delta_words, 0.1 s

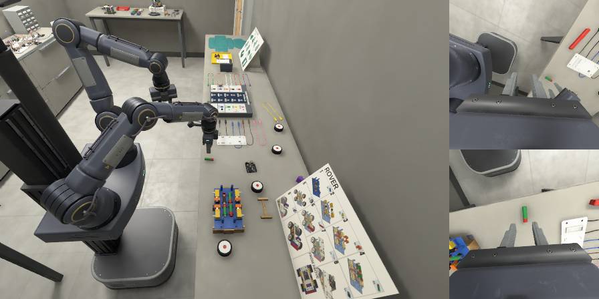R -49 757 752, 0 100 0, 6 0 100, 34. L -252 581 820, 0 100 0, 93 0 38, 30. Base. Camera 853, 3 71 70, 100 -4 0

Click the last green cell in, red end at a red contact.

R down 19 away 3 cw 2 L right 0
